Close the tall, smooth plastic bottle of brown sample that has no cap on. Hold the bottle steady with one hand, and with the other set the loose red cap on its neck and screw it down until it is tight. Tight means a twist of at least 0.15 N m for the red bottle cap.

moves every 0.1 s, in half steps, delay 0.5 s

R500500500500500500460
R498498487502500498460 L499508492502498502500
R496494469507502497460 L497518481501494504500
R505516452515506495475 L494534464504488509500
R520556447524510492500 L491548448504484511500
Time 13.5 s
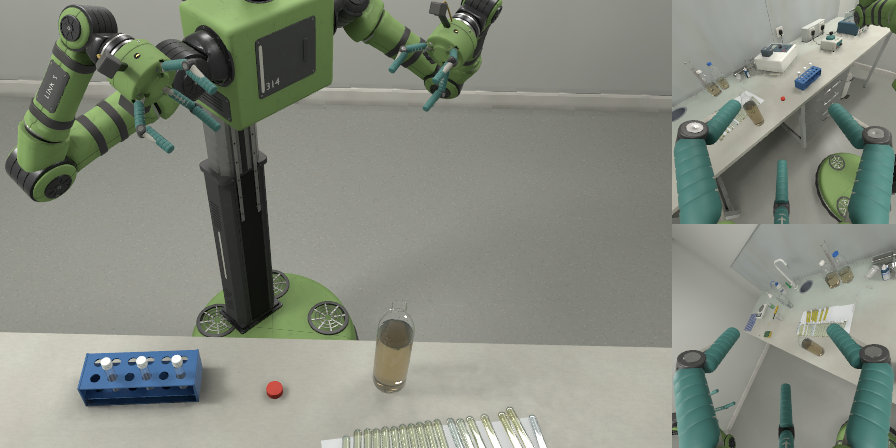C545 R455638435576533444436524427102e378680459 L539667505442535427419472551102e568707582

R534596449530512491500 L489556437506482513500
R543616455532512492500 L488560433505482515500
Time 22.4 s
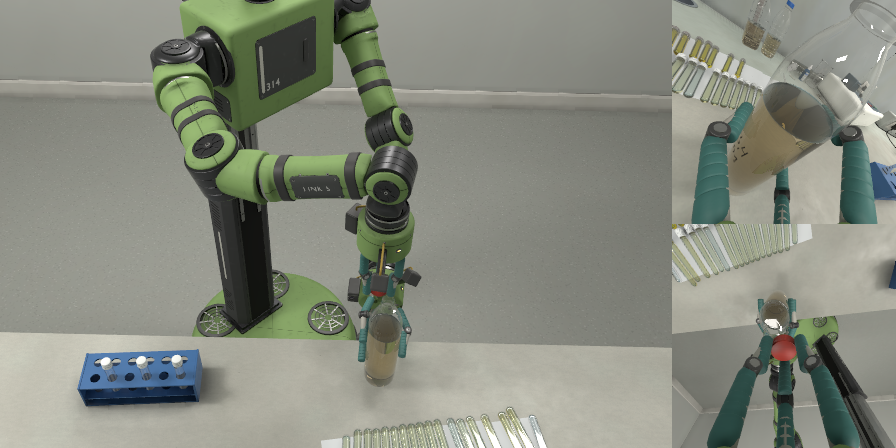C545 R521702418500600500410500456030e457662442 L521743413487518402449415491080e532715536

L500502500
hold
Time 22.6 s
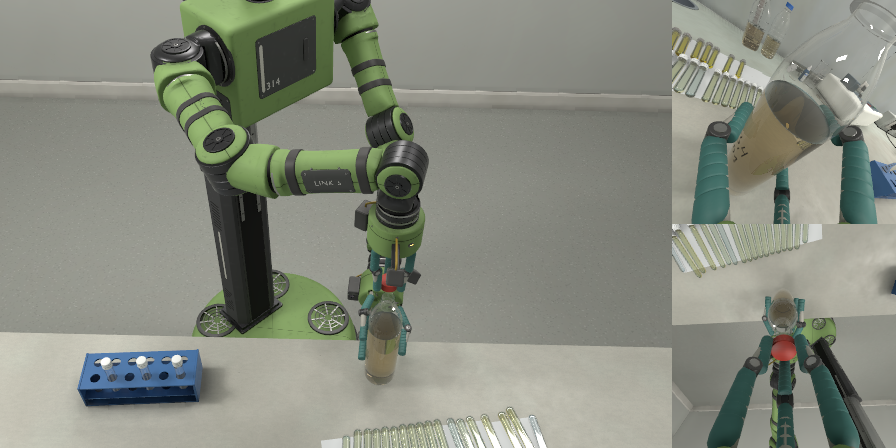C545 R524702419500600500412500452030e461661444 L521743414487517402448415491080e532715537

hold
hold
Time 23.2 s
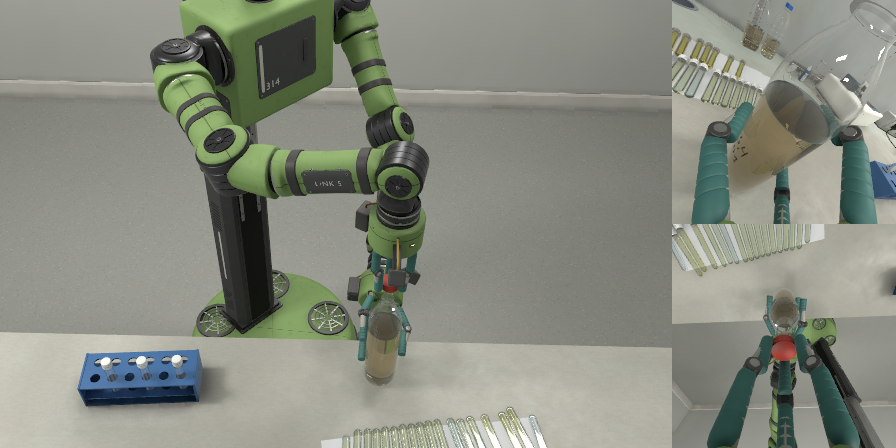C545 R525702419500600500413500451030e461662444 L521743414488517402448415492080e532715537

hold
hold
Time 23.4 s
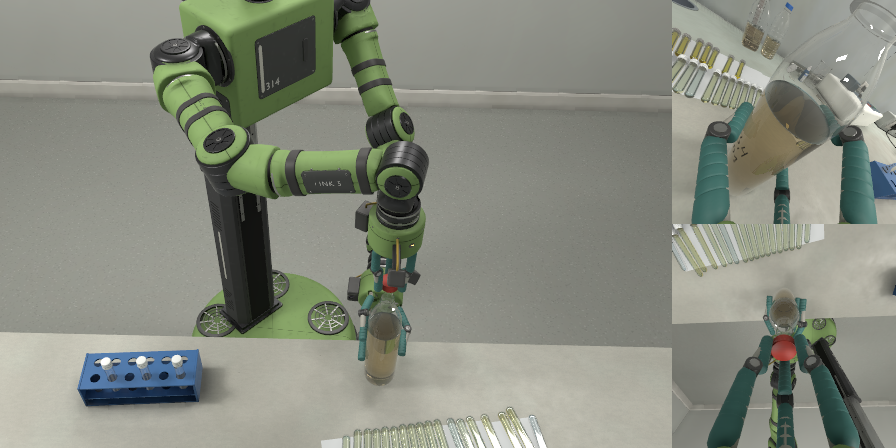C545 R524702419500600500413500451030e461662444 L521743414488517402448415492080e533715537

R499512494
R498520489
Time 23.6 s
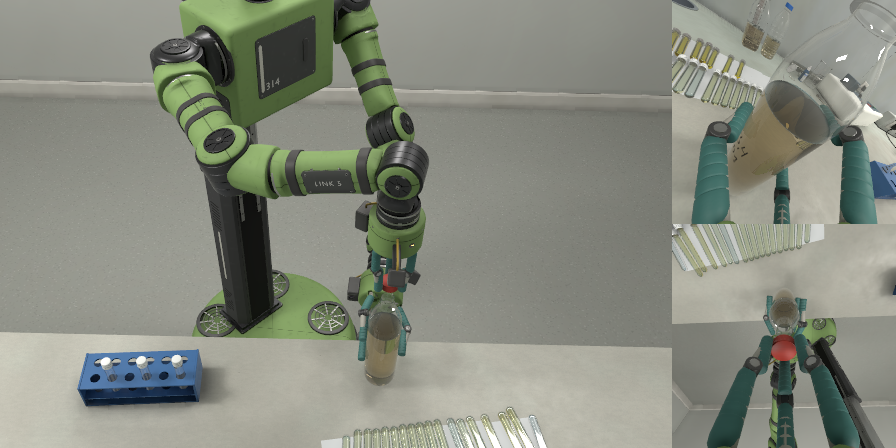C545 R524702419500600500413500451030e461662444 L521743414487517402448415492080e533715537

R498528489
R499526494
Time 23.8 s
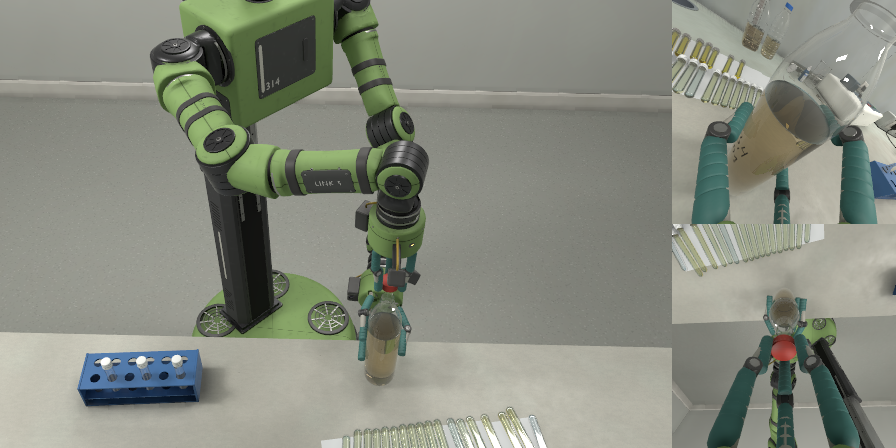C545 R524702419500600500413500451030e461662444 L521743414487517402448415492080e533715537

R500522498
R500518500
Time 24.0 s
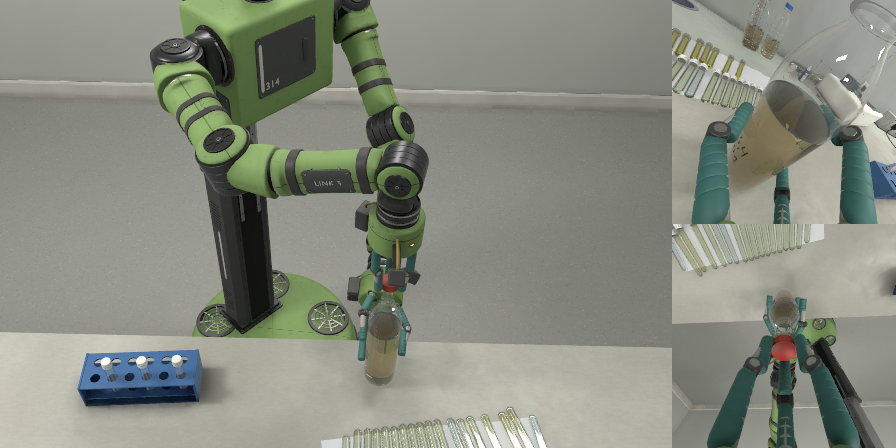C545 R524702419500600500413500451030e461662444 L521743414487517402448415492080e533714537

R500516500
R500516498
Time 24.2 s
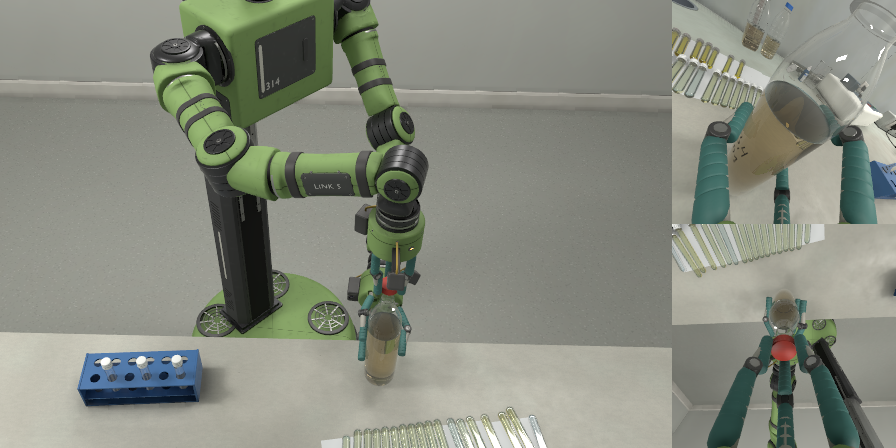C545 R524704418500600500413500451030e461662444 L521743414487517402448415492080e533714536

R500518498
R502518498
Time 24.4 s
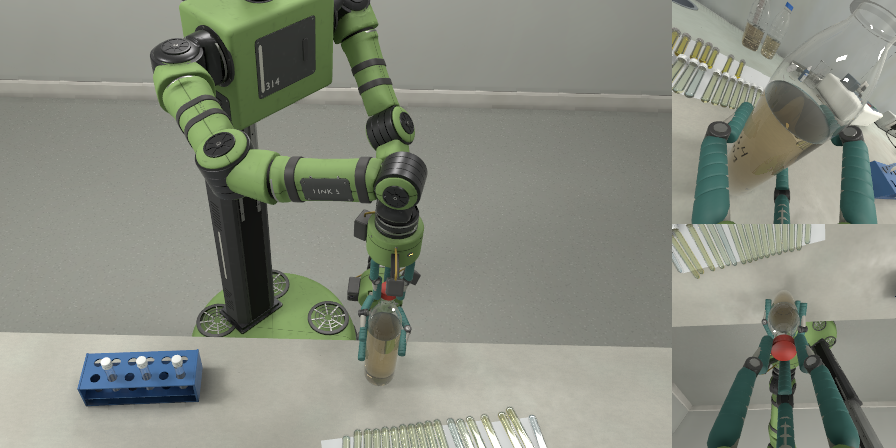C545 R524706418500600500413500451030e461663443 L521743414488517402448415492080e533715537

R502514500
hold
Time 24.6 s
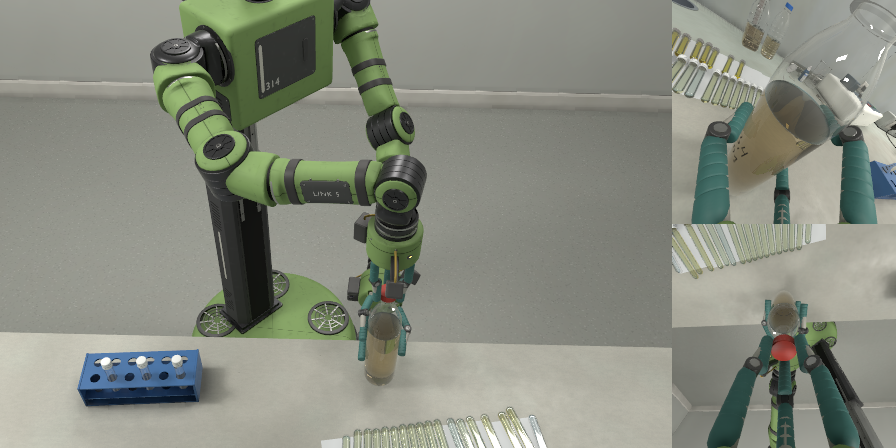C545 R524707418500600500413500451030e461664443 L521743414488517402448415492080e533715537

hold
R500504498
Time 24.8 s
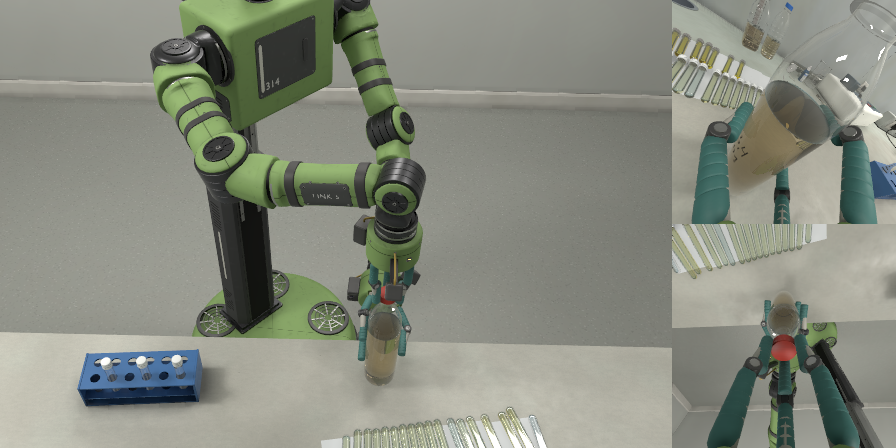C545 R524709418500600500413500451030e460665443 L521743414487517402448415492080e533714537

hold
R500504498500504500500
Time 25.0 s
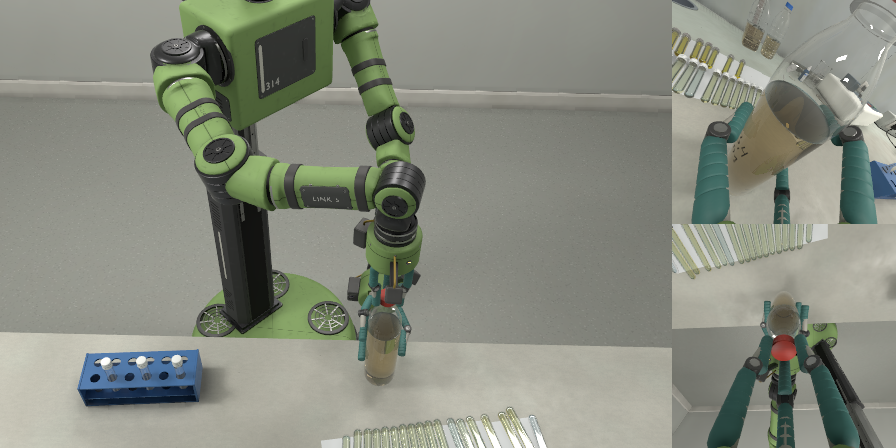C545 R524710418500600500413500451030e460666443 L521743414487517402448415492080e533714536

R500504498500530500500
R500504498500562500500
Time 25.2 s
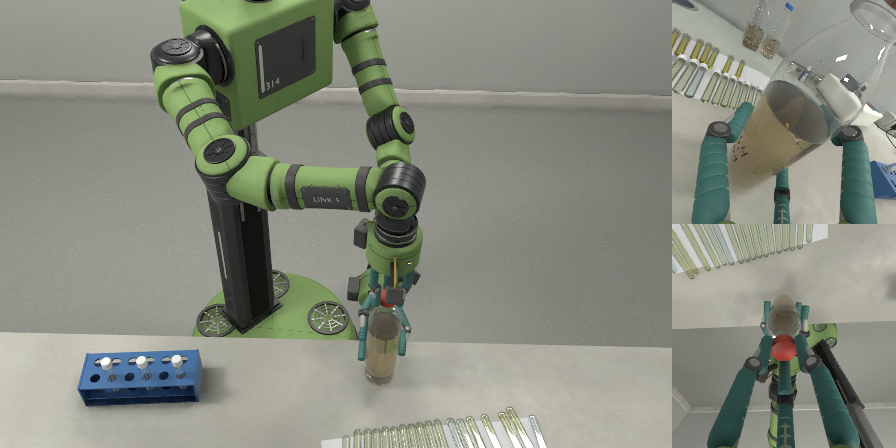C545 R524710418500600500413500451030e460666443 L521743414487517402448415492080e533714537

R500504498500598500500
R500504498500622500500
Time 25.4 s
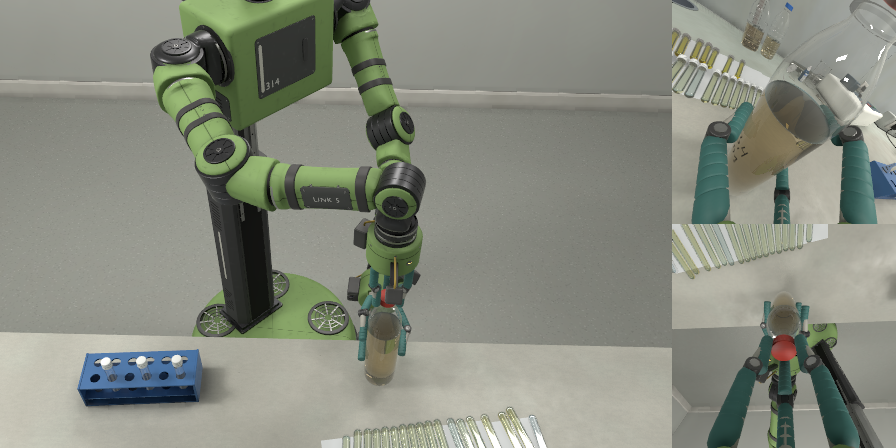C545 R524710418500600500413500451030e460666443 L521743414487517402448415492080e533714537

R500504498500638500500
R498504498500642500500e498504500
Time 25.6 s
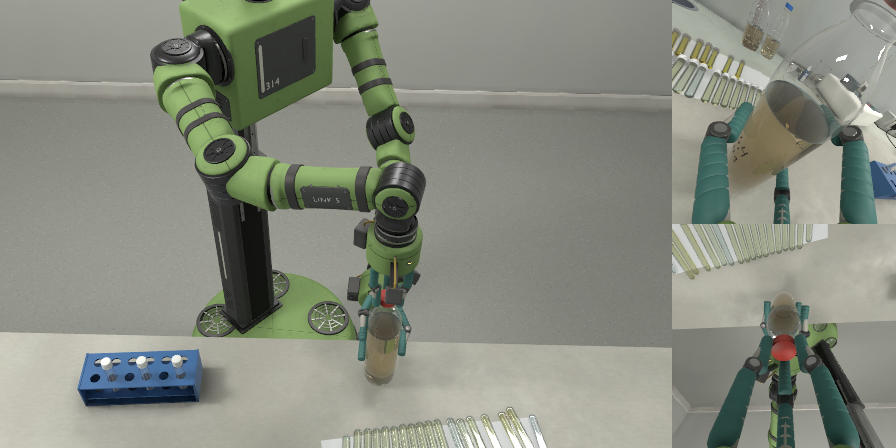C545 R524710418500600500412500452030e460666443 L521743414487517402448415492080e533714536

R498504498500644500500
R498504500500644500500
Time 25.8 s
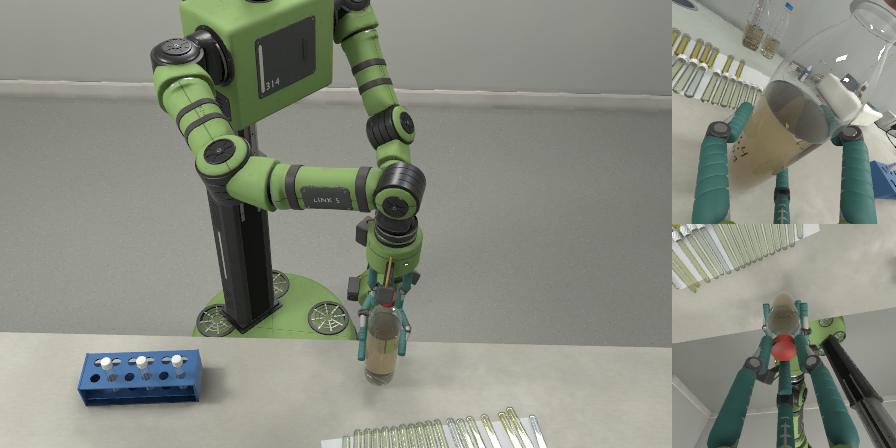C545 R524710418500600500405500470030e461666443 L521743414487517402448415492080e533714536

R498504500500644500500
R500504500500644500500
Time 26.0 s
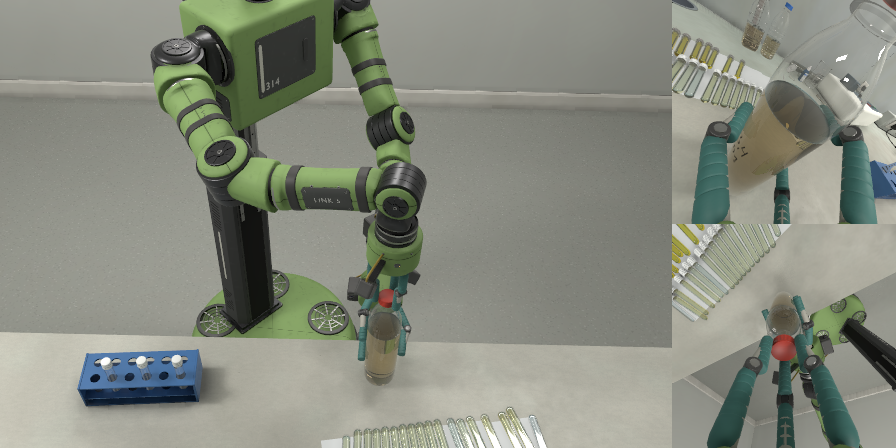C545 R524710418500600500400500505030e461667443 L521743414487517402448415492080e533714536

R500504500500644500500e502504500
R500504500502644500500 L500506498
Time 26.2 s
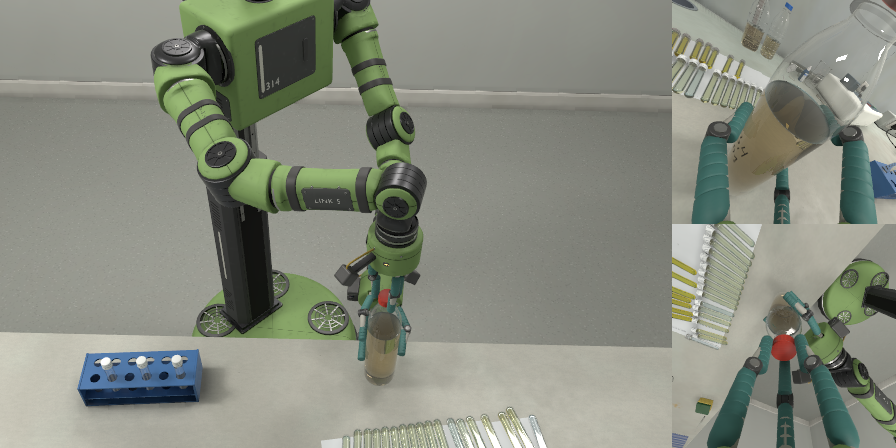C545 R524710418500600500407500536030e461668444 L521743414487517402448415492080e533714537

R498504500502642500500
R498504500502642500500
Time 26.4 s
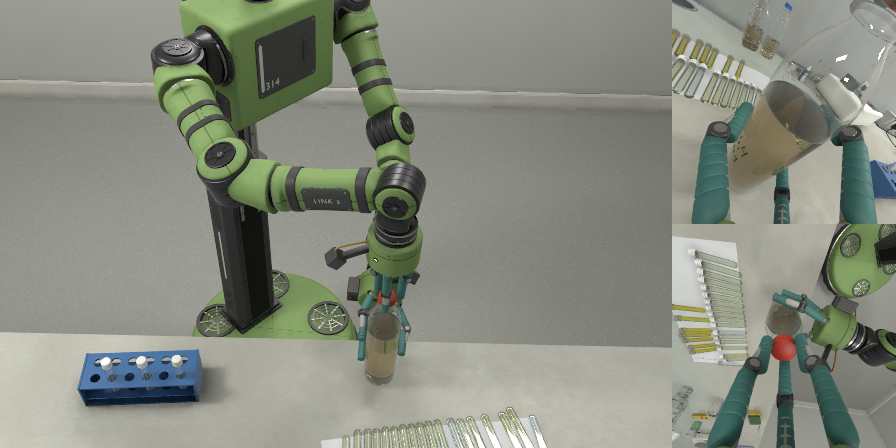C545 R524710418500600500429500570030e461668444 L521743414487517402448415492080e533715537

R500504500500642500500
R500504502502642500500
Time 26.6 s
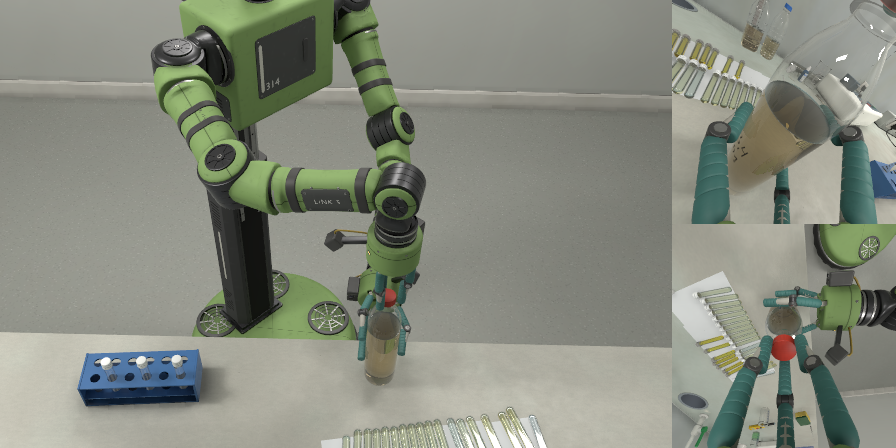C545 R524710418500600500473501596030e461669444 L521743414487517402448415492080e533715537

R500504502502642500500
R500504502502642500500e502504500
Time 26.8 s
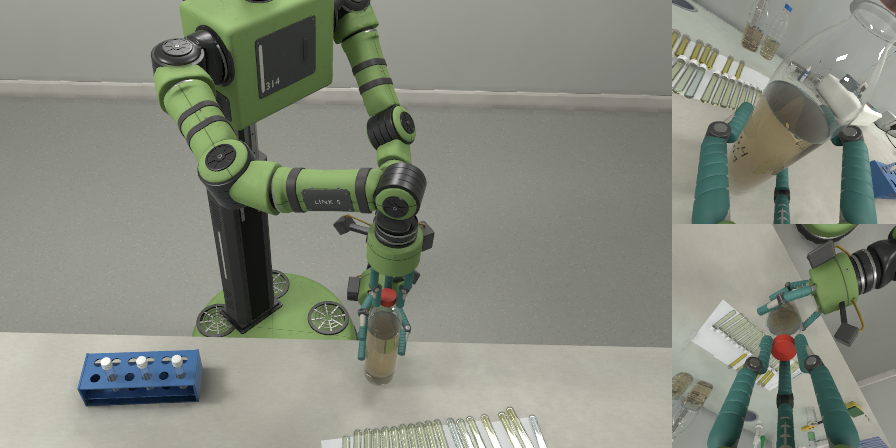C545 R524710418500600499504501600030e461669444 L521743414487516402448415492080e533714537

R502504502500644500500
R502504502502644500500
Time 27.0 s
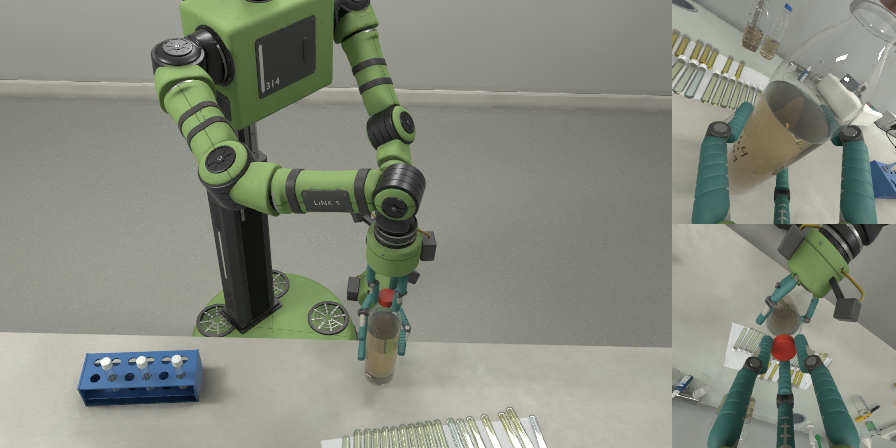C545 R524710418500600500553500585030e461669444 L521743414488516402448415492080e533714537

R502504500502642500500
R502504500502642500500
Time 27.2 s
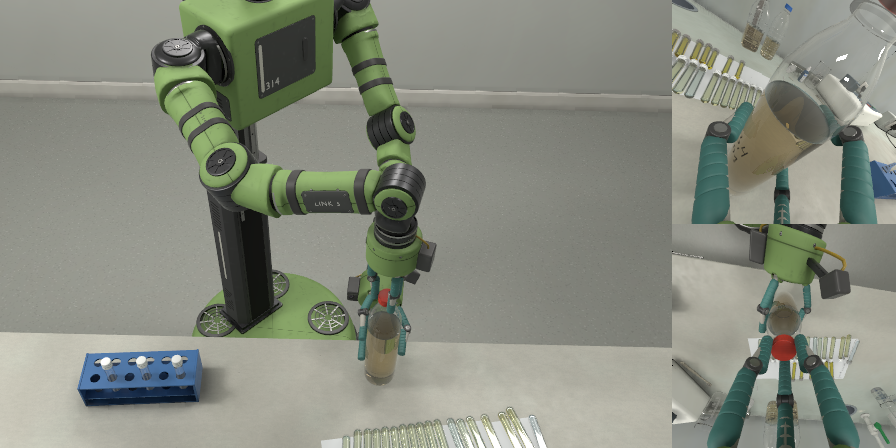C545 R524711418500600500583500556030e462670444 L521743414488516402448415492080e533714537

R502504502502642500500
R502504502500640500500
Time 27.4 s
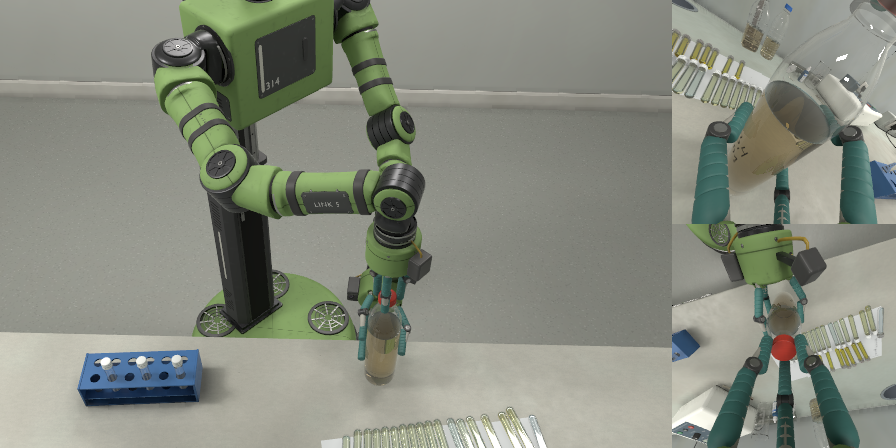C545 R524711418500600500598500518030e462671444 L521743414488516402448415492080e533714537

R502504502500626500500
R502504500502606500500e504504503
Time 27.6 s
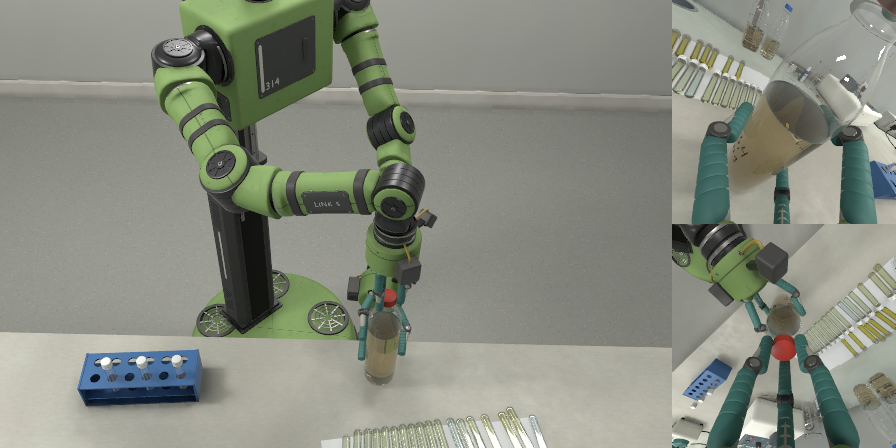C545 R524711418500600499597500476030e462672444 L521743414488516402448415492080e533714537

R502504500502568500500
R502504500502534500500
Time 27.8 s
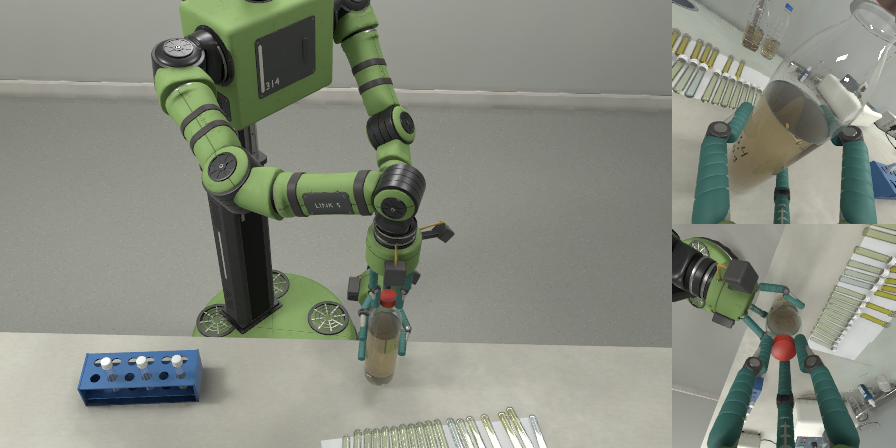C545 R524711418500600500579500439030e462673445 L521743414488517402448415492080e533714537

hold
hold
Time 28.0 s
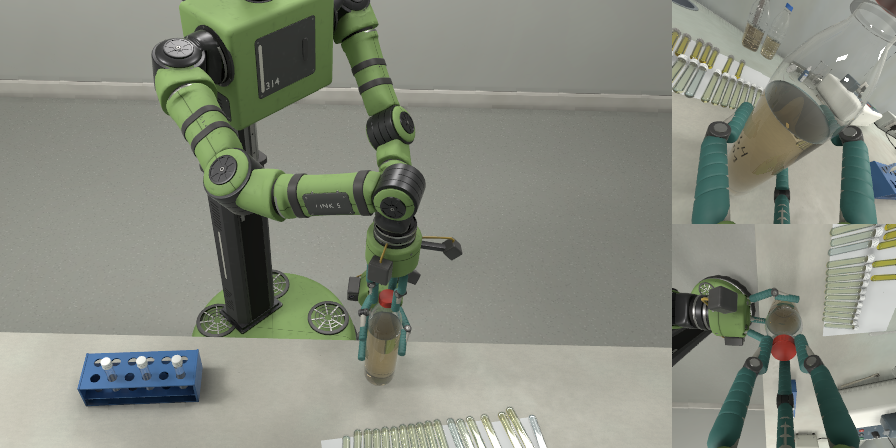C545 R524711418500600499557499418030e463674445 L521743414488517402448415492080e533714537

hold
R502504500502472500510
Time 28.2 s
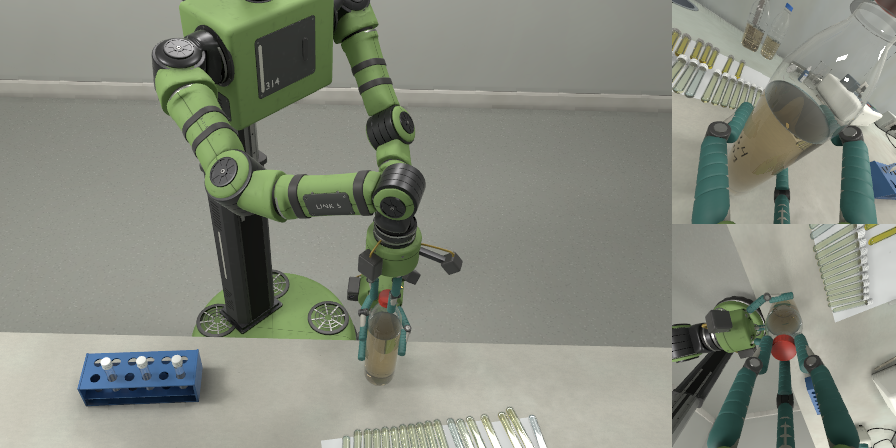C545 R524711418500600500521500402030e463675445 L521743414488517402448415492080e533714536

R502504498502440500507
R502502498502400500500
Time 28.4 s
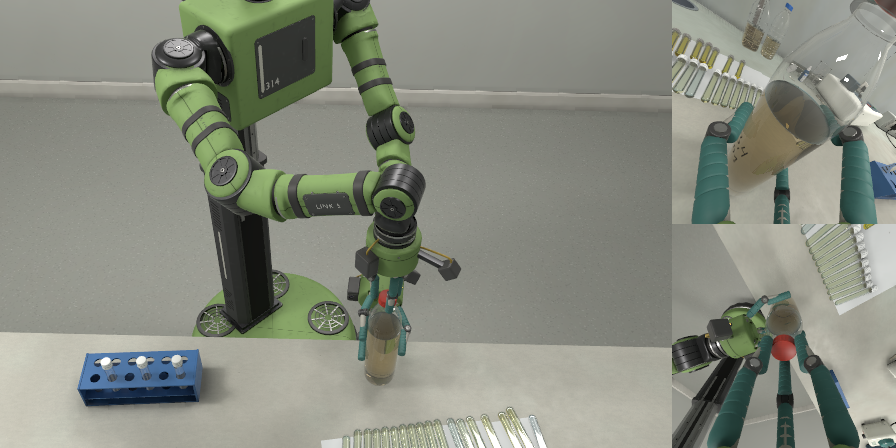C545 R524711418500600499512499401030e463674445 L521743414488517402448415492080e533714536

R503500496500378500500
R500500498500366500500
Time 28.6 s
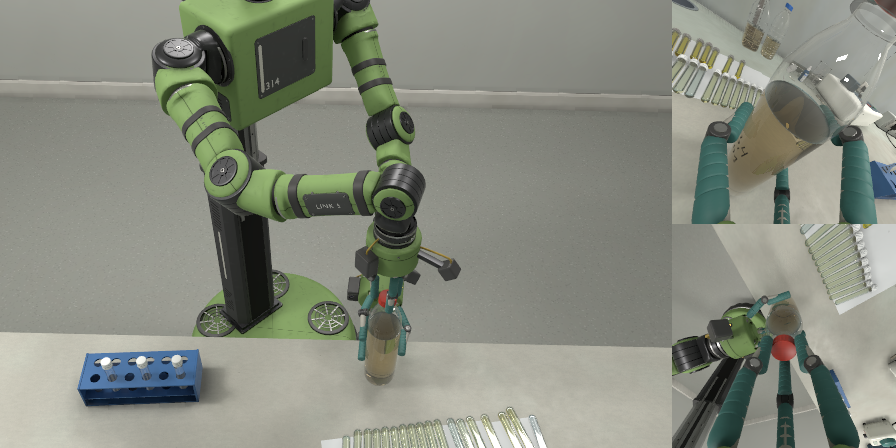C545 R524711418500600499512499401030e463674445 L521743414488517402448415492080e533714536

R500500498500362500500
R500500498500360500500
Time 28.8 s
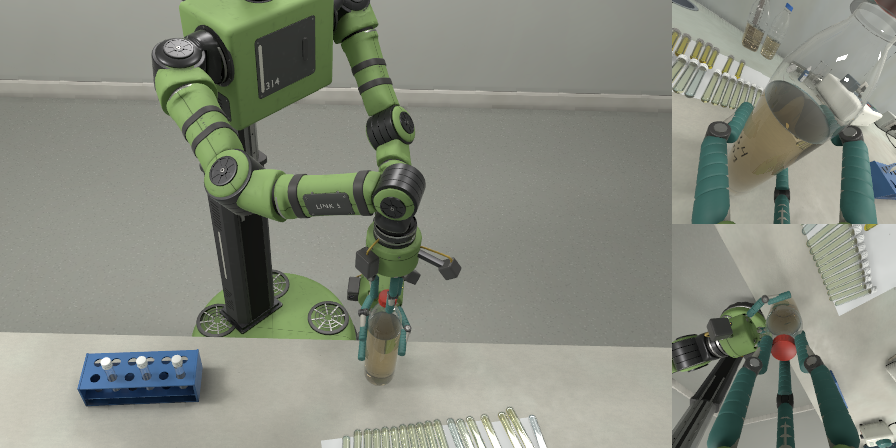C545 R524711418500600500519500402036e463674445 L521743414488517402448415492080e533714536

R500500498500360500500e495488495
R501500496500360500500
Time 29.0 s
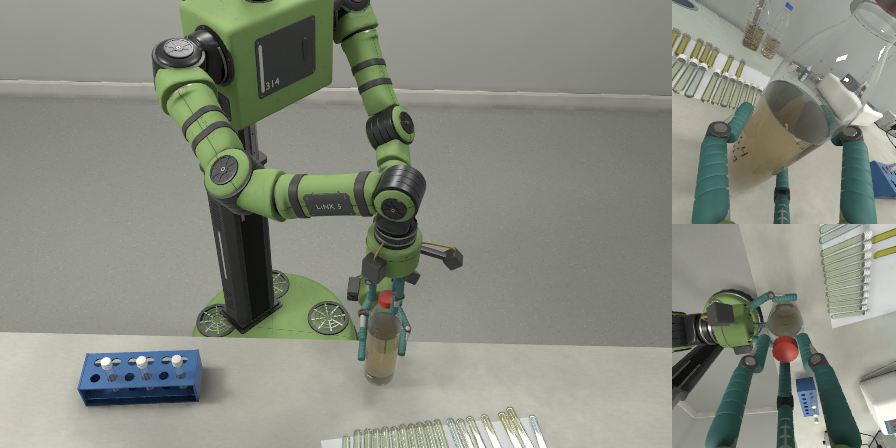C545 R524711418500600500538500408038e463674445 L521743414488517402448415492080e533714536

R501500496500362500500
R500502498502362500500
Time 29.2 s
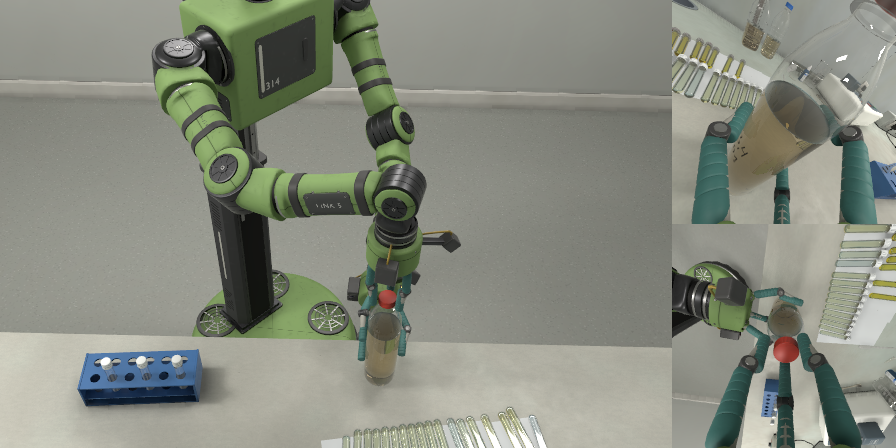C545 R524711418500600500577500436038e463673445 L521743414488517402448415492080e533714536

R500502498502362500500
R500502498500360500500e495486495
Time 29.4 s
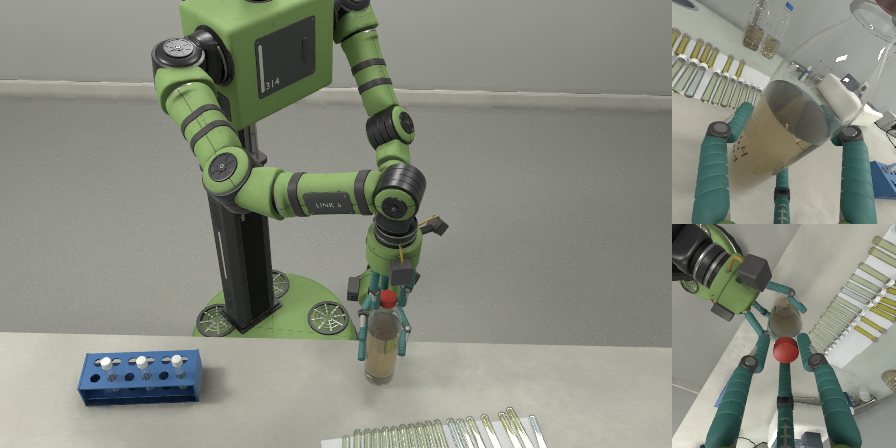C545 R524711418500600500593500463038e463673445 L521743414488517402448415492080e533714536

R500500498500360500500
R500500498500360500500
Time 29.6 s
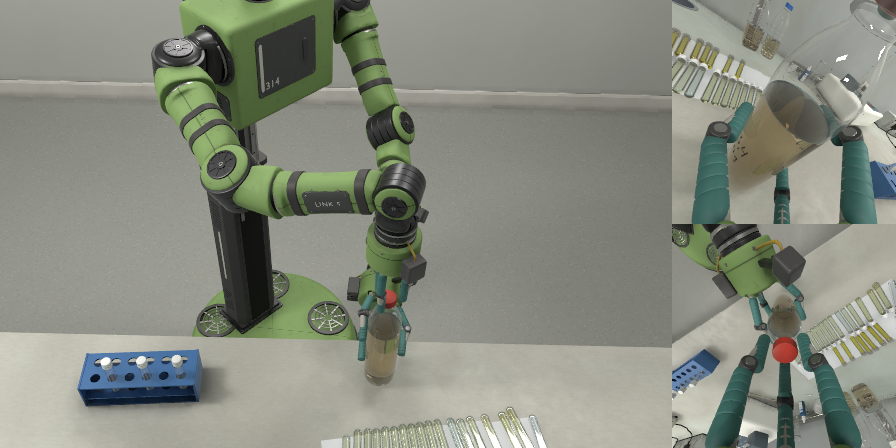C545 R524711418500600499599500513038e462672444 L521743414488517402448415491080e533714536

R500500498500364500500
R501500496500376500500
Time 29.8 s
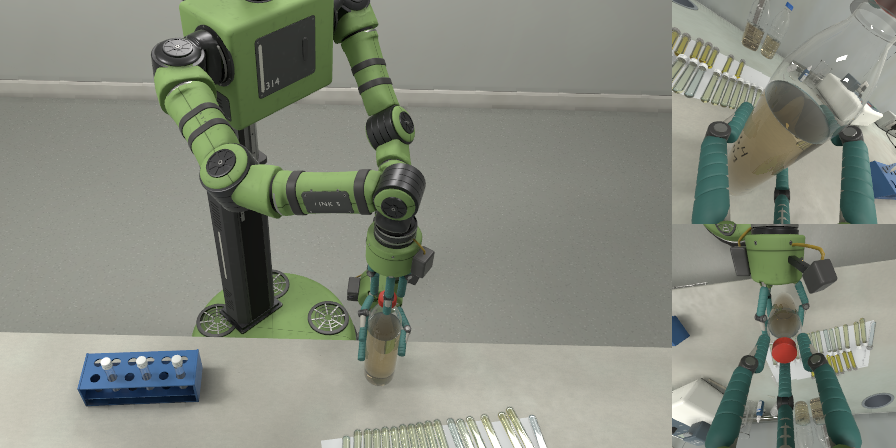C545 R524711418500600500586500551038e462671444 L521743414488517402448415492079e533714536

R500500498500402500488
R500502498500462500500
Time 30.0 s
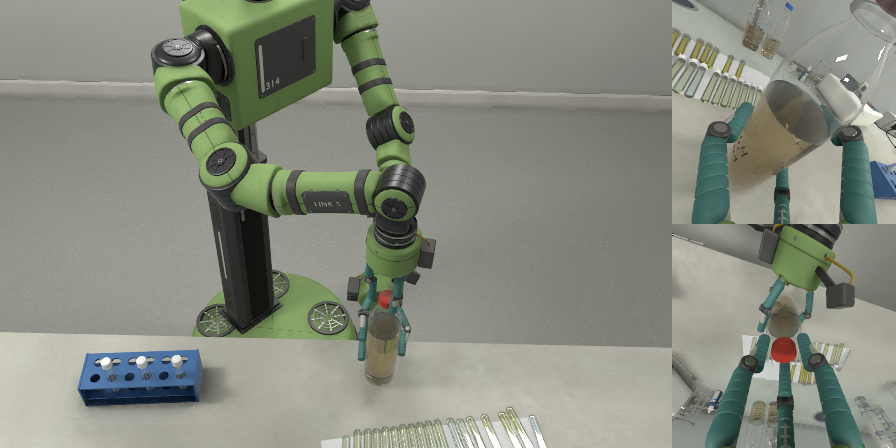C545 R524711418500600500559500581038e462670444 L521743414487517402448415492079e533714536

R500502498500526500500
R502502498500582500500
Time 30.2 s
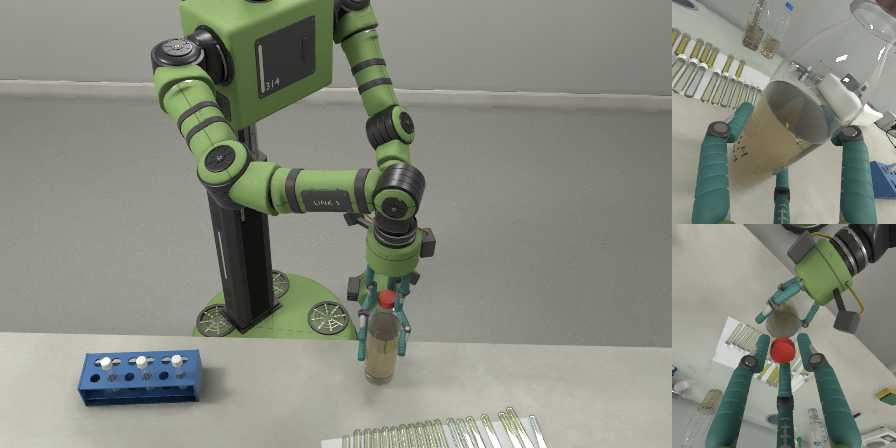C545 R524711418500600500522500598038e461669444 L521743414488517402448415492079e533714536

R502502498500614500500
R500502498500630500500e502502500
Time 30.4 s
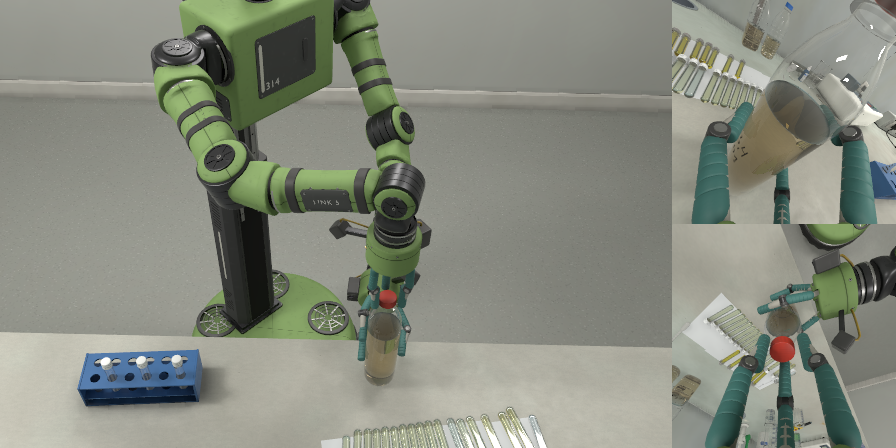C545 R524711418500600500493500600038e461669444 L521743414488517402448415492079e533714536

R500502498500636500505
R500502498500636500500
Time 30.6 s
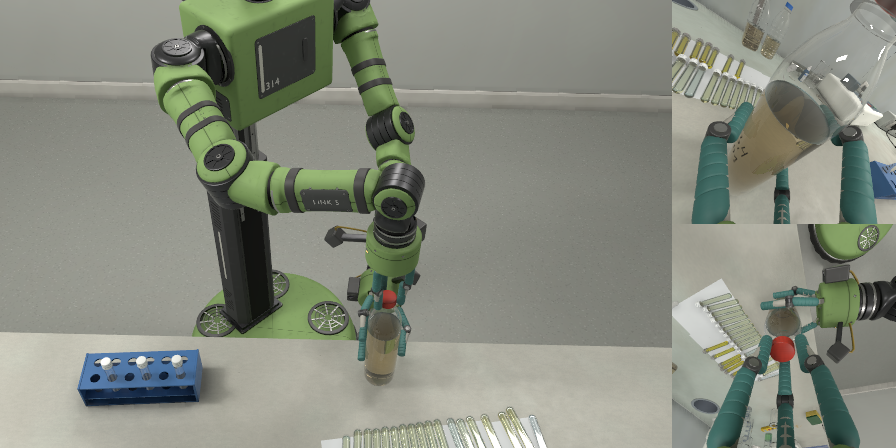C545 R524711418500600500474500597031e461669444 L521743414488517402448415492079e533714536

R500502498502636500500
R498502498502636500500
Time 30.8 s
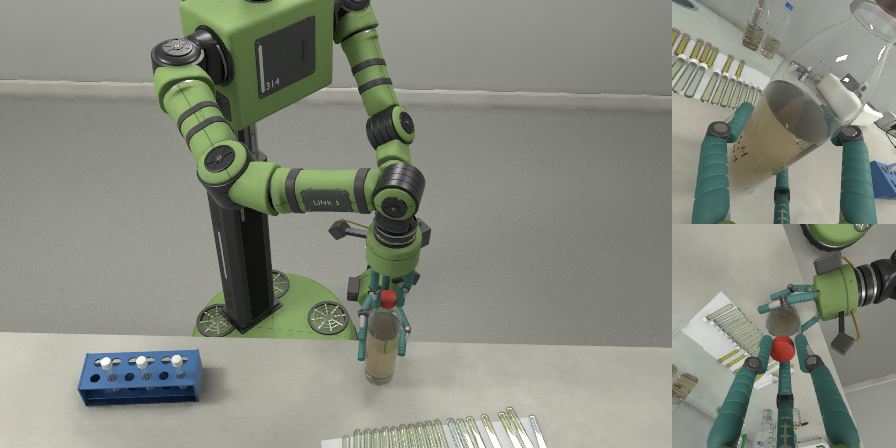C545 R524711418500600500499500600031e461669444 L521743414487517402448415492079e533714536

R498502500500636500500
R498502500500636500500e500506500
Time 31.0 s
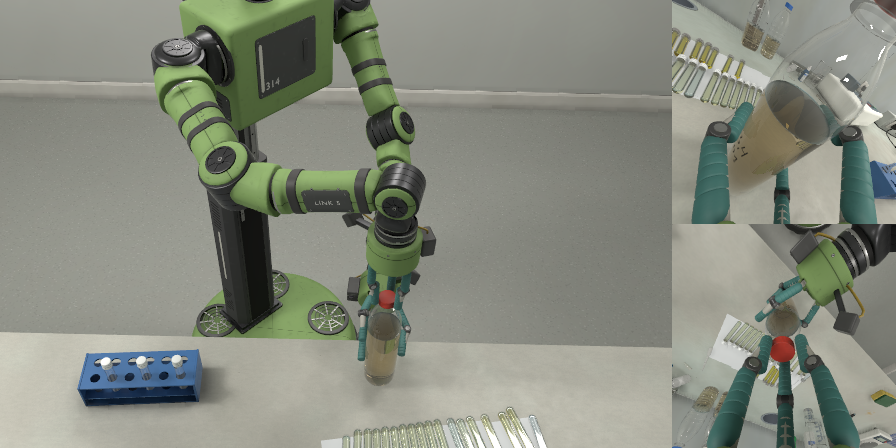C545 R524711418500600500537500593031e461670444 L521743414487517402448415492079e533714536

R500502500502636500500
R500502500502636500500
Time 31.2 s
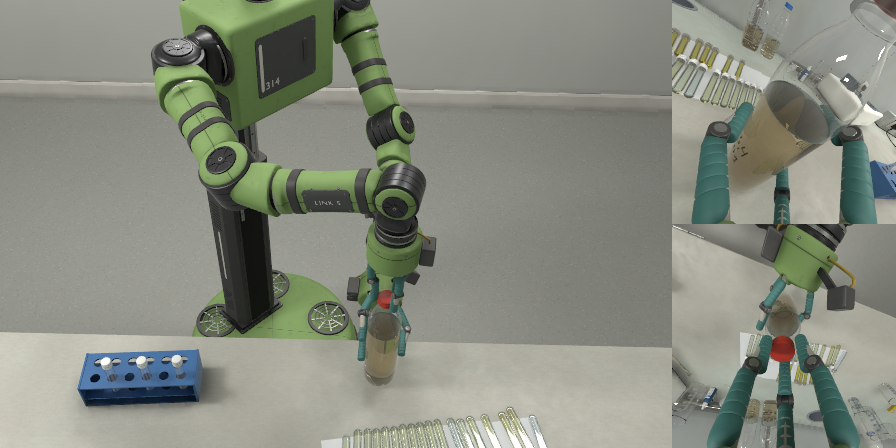C545 R524711418500600499570500571031e461670444 L521743414487517402448415492079e533714536

R500502500502636500500
R500502502502634500500
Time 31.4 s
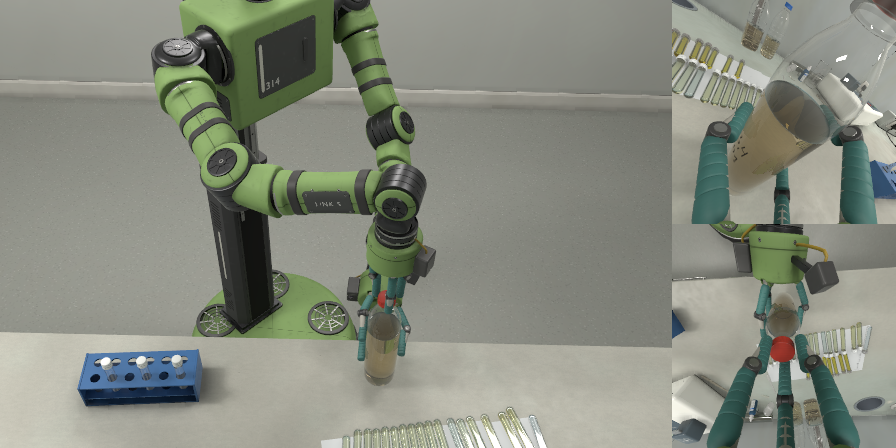C545 R524711418500600500592500538031e462671444 L521743414487517402448415492079e533714536

R500502502502632500500
R500502502502620500500e504508503
